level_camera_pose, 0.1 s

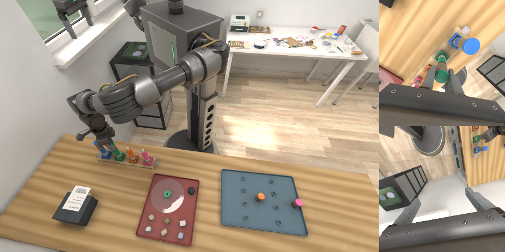R -467 295 784, -6 100 7, -23 5 -97, 110. L -399 708 455, 0 100 0, -32 0 95, 29. Base. Camera 1646, -1 78 63, 100 2 0
R383574446494600507477505403110 L400677364500600500468500595029 B500500500

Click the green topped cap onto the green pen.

L400679364500600500468500595000
